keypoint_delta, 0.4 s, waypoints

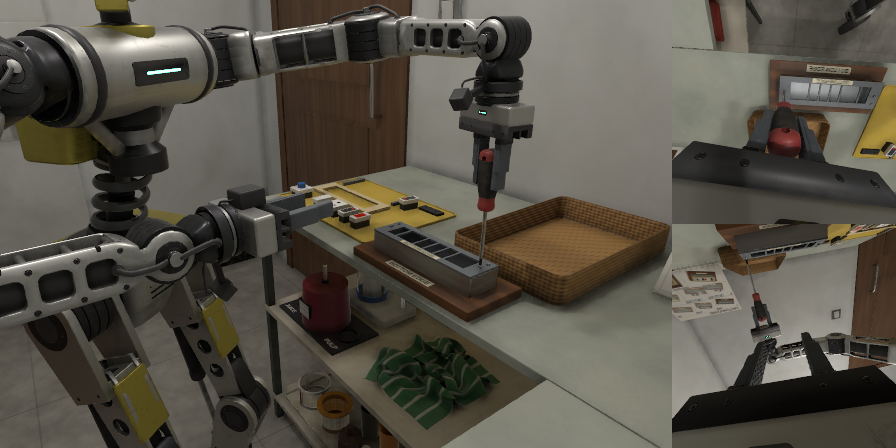R -39 217 607, 74 1 67, -67 5 74, 48. L 240 224 736, 1 100 0, -41 0 91, 33. Base. Camera 1246, -1 37 93, 100 2 0

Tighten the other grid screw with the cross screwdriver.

R501500500499501500499501500 L500496501518500471483500528 B500500500
